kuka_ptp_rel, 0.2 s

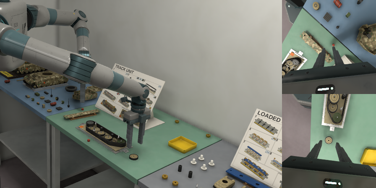R joints 81 19 -111 67 -89 65 -87, 704 -134 878, -1 0 -100, 69 72 0, 60. L joints 80 67 -123 133 -124 63 -99, 363 344 881, 0 -1 -100, -9 100 -1, 30. Torso joints 844. Base. Camera 732 -1581 1658, -1 94 -35, 100 4 8

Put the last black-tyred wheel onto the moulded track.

R: PTP_REL {A1 -0.66, A2 -0.37, A3 -0.04, A4 -0.99, A5 -0.07, A6 -0.38, A7 -0.49}
L: PTP_REL {A1 -0.55, A2 1.11, A3 -0.53, A4 -1.57, A5 -0.25, A6 -1.57, A7 -2.08}
